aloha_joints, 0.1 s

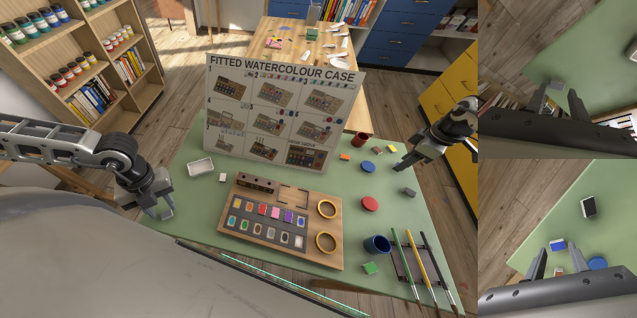R joints 77 33 -102 37 -81 70 -58, 576 -367 35, 0 0 -100, -89 47 0, 42. L joints 77 87 -121 140 -114 60 -78, 181 270 40, -15 -15 -98, 72 -69 0, 42. Torso joints 467. Base. Head 20 56. Camera 107 24 508, 53 19 -83, 34 -94 0
[1.337, 1.515, -2.120, 2.440, -1.997, 1.053, -1.357, 0.38, 1.345, 0.568, -1.775, 0.643, -1.421, 1.224, -1.019, 0.38, 0.467, 0.000, 0.000, 0.000, 0.350, 0.977]

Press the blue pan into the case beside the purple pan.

[1.336, 1.515, -2.120, 2.441, -1.998, 1.052, -1.356, 0.38, 1.319, 0.542, -1.769, 0.596, -1.417, 1.208, -1.057, 0.38, 0.467, 0.000, 0.000, 0.000, 0.347, 0.976]
